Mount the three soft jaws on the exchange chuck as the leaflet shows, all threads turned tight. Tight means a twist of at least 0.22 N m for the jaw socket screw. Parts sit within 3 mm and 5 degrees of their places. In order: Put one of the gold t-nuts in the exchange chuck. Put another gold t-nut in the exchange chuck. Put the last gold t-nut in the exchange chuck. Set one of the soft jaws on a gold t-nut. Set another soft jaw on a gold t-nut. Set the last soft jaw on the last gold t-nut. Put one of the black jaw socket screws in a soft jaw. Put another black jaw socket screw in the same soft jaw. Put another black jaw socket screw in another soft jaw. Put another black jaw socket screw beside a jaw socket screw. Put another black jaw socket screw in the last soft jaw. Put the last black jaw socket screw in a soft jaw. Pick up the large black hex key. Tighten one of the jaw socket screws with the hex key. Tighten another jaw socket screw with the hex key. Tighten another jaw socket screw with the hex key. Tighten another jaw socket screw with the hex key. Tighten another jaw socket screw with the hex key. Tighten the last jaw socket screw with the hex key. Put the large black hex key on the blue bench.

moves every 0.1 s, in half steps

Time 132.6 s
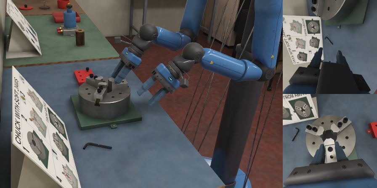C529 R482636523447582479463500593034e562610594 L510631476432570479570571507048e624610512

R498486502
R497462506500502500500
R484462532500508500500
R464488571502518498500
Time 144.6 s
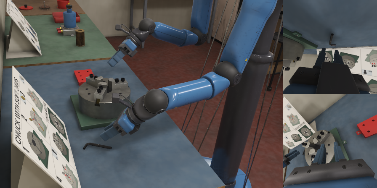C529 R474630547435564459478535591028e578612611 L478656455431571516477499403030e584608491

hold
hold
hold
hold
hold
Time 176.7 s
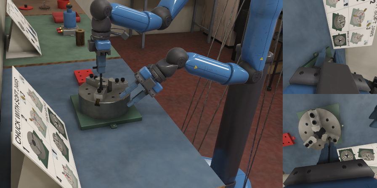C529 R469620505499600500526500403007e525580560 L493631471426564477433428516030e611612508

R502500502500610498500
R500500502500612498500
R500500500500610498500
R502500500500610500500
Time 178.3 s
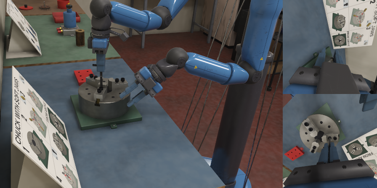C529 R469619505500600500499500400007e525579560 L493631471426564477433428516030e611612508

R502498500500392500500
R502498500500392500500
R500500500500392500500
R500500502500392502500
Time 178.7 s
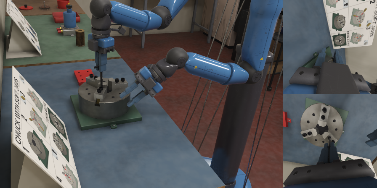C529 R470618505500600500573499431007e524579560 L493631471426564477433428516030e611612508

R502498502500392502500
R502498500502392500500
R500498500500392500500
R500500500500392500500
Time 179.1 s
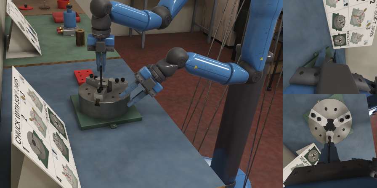C529 R470618505500600500598500518007e525579560 L493631471426564477433428516030e611612508

R500500502500392500500
R502498500500392500500
R502500502500392500500
R500500502500392500500
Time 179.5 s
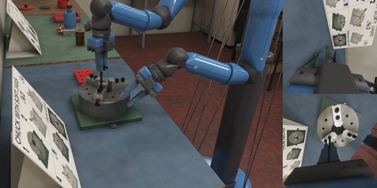C529 R470618506500600500553500585007e525579560 L493631471426564477433428516030e611612508

R500498500500398500500
R500498500498428500500
R500502500498462500500
R500504502500484500500
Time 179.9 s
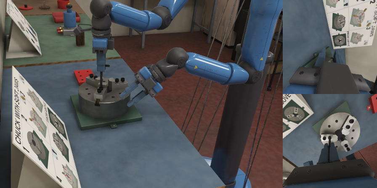C529 R470619506500600500501500600007e525579560 L493631471426564477433428516030e611612508

R500504500
R502506500
R502506500
hold
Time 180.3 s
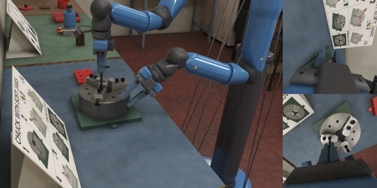C529 R470620506500600500499500600007e525580560 L493631471426564477433428516030e611612508

hold
hold
R500500500500548500500
R500500500500594500500
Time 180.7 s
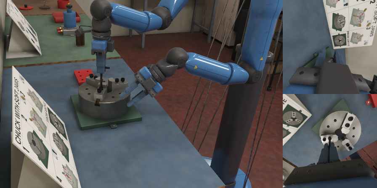C529 R470620505500600500524500597007e525580560 L493631471426564477433428516030e611612508

R500500500500610500500
R500500500502610500500
R500500500502610500500
R500500500500610500500
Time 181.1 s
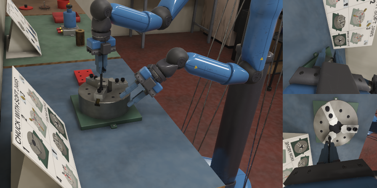C529 R470620505500600500583500556007e525580560 L493631471426564477433428516030e611612508

R500500500500610500500
R500500502500612500500
R500500502500612500500
R500500500500612500500
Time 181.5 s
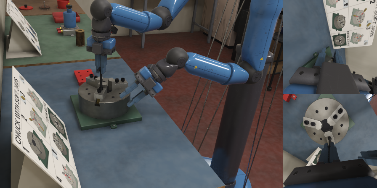C529 R469620505500600500597500475007e525580560 L493631471426564477433428516030e611612508

R500500500500612498500
R500500502500610498500
R500500502500610500500
R502500500500610500500
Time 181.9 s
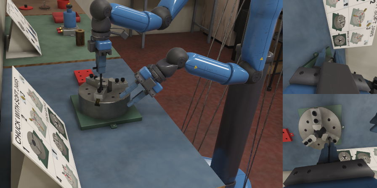C529 R469620505500600500535500406007e525580560 L493631471426564477433428516030e611612508

R502500500500612500500
R502500500500612498500
R500500502500612498500
R500500500500604498500
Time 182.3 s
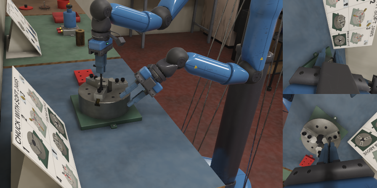C529 R469620506500600501454501411008e525579560 L493631471426564477433428516030e611612508

R500500500500566500500
R500500500498524500500
hold
hold
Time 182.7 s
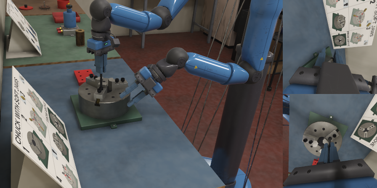C529 R469620506500600501438501421008e525579560 L493631471426564477433428516030e611612508

R500498500498486500500
R500496500498470500500
R500490498500474500500
R502482498500480500500
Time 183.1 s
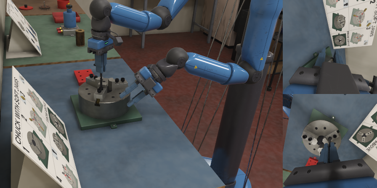C529 R469620506500600500452501412008e525579560 L493631471426564477433428516030e611612508

R502478498500456500500
R502474498498426500500
R503472496498404502500 L504496501500500500500
R505472493498394502500
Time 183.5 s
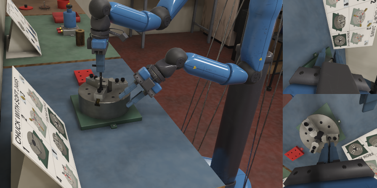C529 R469617504500600499509499400008e525579560 L493631471427564477432428516030e611612508

R507478493498388502500
R508502497502388500500
R501506496502388500500
R499504494502388500500
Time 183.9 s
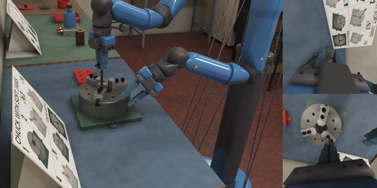C529 R470616504500600500581500442008e524578559 L494631471426564477432428516030e611612508

R501502494500388500500
R503500494500388500500
R507500495500388500500 L502498502
R505498495500388500500
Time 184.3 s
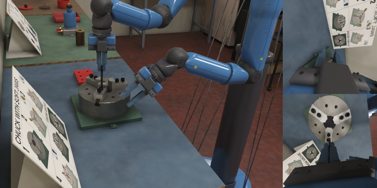C529 R471616502500600500597500523008e525577558 L493631471427564477432428516030e611612508

R503498496500388500500
R501500494500388500500
R503502494500388500500
R503500494500390500500
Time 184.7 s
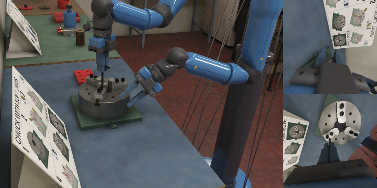C529 R471617501500600500546500589008e525577557 L493631471427564477432428516030e611612508

R503498496500404500500
R502498498498420500500
R502498498498446500500
R502500498500468500500
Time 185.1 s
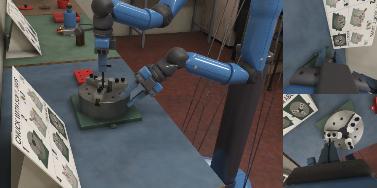C529 R472616500500600500498500600008e525576557 L493631471426564477432428516030e611612508

R500500498500482500500
R500498500
hold
hold
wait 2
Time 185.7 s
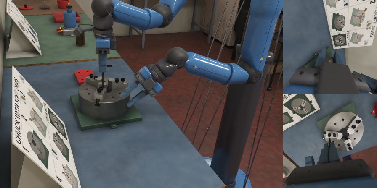C529 R472616500500600500490500599008e525576556 L493631471427564477432428516030e611612508

hold
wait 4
R494500501500514500500
R486502500500530500500
R484502500500536502500
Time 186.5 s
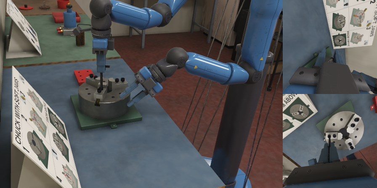C529 R470617500500600500505500600008e524575556 L493631471427564477432428516030e611612508

R486502500500534502500
R492502499500520500500
R498502500
R502502500
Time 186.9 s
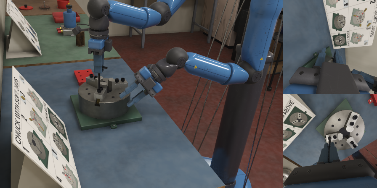C529 R468617500500600500517500599008e523574556 L493631471427564477432428516030e611612508

R502504500
R500506500
R500508502
R500508500
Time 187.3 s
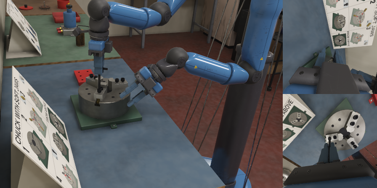C529 R468619500500600500517500599008e523574556 L493631471426564477432428516030e611612508

R500506500
R500502500
hold
hold
R500498500500548500500
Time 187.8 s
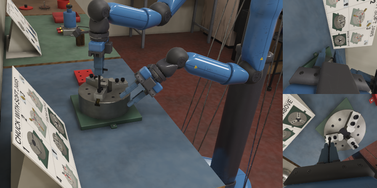C529 R468619500500600500522500598008e523574556 L493631471426564477432428516030e611612508

R502496500500594500500
R502496500500608500500
R502496500500610500500
R502496500500610500500
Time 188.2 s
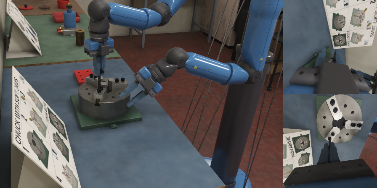C529 R469619500500600500581500559008e523575556 L493631471427564477432428516030e611612508

R502496500500610500500
R502498500500610500500
R502498500500610500500
R502498500500612500500
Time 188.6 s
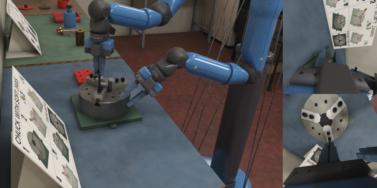C529 R469619499500600500595501468008e524575556 L493631471427564477432428516030e611612508

R502498500500612500500
R502498500500610500500
R500498500500610500500
R500498500498610498500
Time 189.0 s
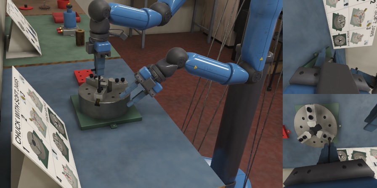C529 R469619499500600501539501408008e523574556 L493631471427564477432428516030e611612508

R500498500498610500500
R502498500500610500500
R500498500500610500500
R500498500500610500500
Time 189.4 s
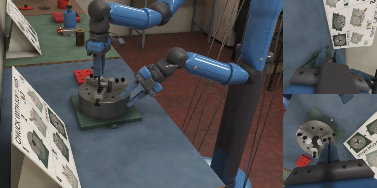C529 R468619499500600501457500410008e523574556 L493631471427564477432428516030e611612508

R500498500498610500500
R500498500498610500500
R500498500498610500500
R500498500500610500500
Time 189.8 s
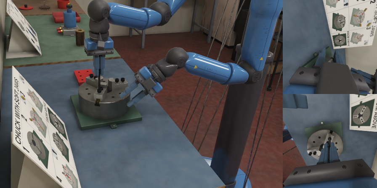C529 R468620499500600500404500472008e523574556 L493631471427564477432428516030e611612508

R500498500500610500500
R500498500500612500500
R500498502498604500500
R500496500498564500500
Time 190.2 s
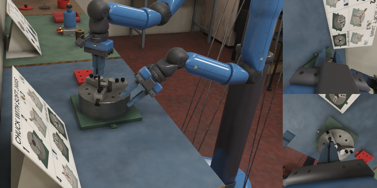C529 R468620499500600500412500548008e523574556 L493631471427564477432428516030e611612508

R500492500
R500488500
R502488500500492502500
R502492500500452500500
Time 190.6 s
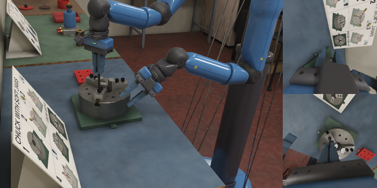C529 R468617499499600500410500544008e523574556 L493631471427564477432428516030e611612508

R502498500500410500500
R500500500500392500500
R500500500502388500500
R502498500500386500500
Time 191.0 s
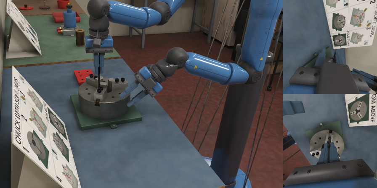C529 R468617499500600500407500464008e523574556 L493631471427564477432428516030e611612508

R502498500500386500500
R502500500500388500500
R502500500500388500500
R502498502500388500500
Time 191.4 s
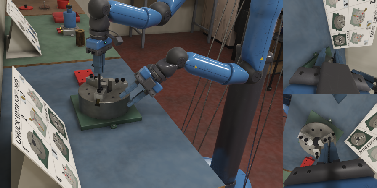C529 R469617499500600500466500406008e523574556 L493631471427564477432428516030e611612508

R502498502502386500500
R500500502502386500500
R500500500500388500500
R500498500500388500500
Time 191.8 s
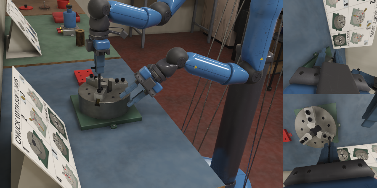C529 R469618499500600500550500413008e523574556 L493631471427564477432428516030e611612508

R502498502500388500500
R502498502500388500500
R500500502500386500500
R500500502500386500500
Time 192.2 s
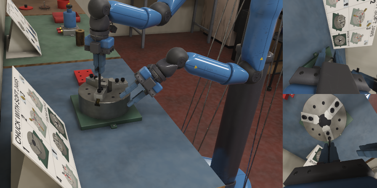C529 R469617500500600500598500482008e523574556 L493631471427564477432428516030e611612508

R500498502500388500500
R498498500500388500500
R498498500500386502500
R500500500500386502500
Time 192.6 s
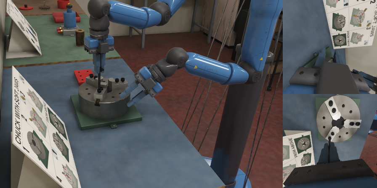C529 R468617500500600500577500564008e523574556 L493631471427564477432428516030e611612508

R500500500500388500500
R500498500500388500500
R500498500500394500500
R500500500500426500500
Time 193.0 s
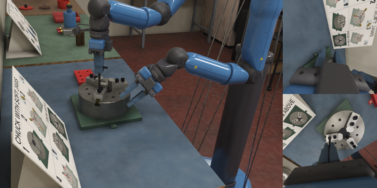C529 R468617500500600500508500600008e523574556 L493631471427564477432428516030e611612508

R500502500500460500500
R500504500500484500500
R500504500500496500500
R500506502
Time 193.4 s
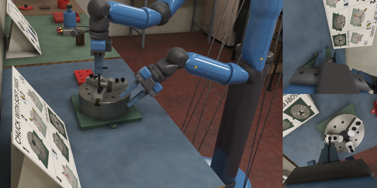C529 R468618499500600500496500600008e523574556 L493631471427564477432428516030e611612508

R500506502
R500504500
hold
hold
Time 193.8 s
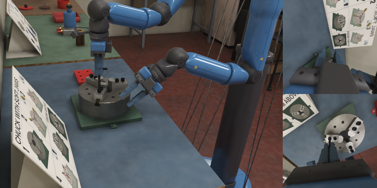C529 R468619500500600500496500600008e523574556 L493631471427564477432428516030e611612508

R502500500500548500500
R502500500500598500500
R502500502500614500500
R502500502500614500500
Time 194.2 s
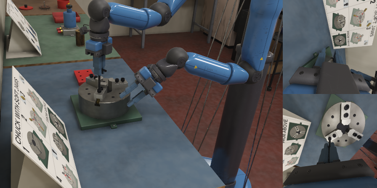C529 R468619500500600500561500579008e523575556 L493631471427564477432428516030e611612508

R502500500500614500500
R502500500500614500500
R502500500500614498500
R502500500500614498500
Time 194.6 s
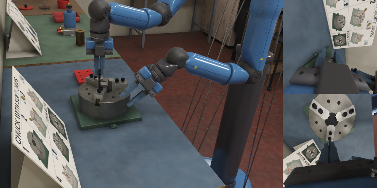C529 R469619499500600500600500503008e524575556 L493631471427564477432428516030e611612508

R502500500500614498500
R502500500500614500500
R502500500500616500500
R502500500500616498500
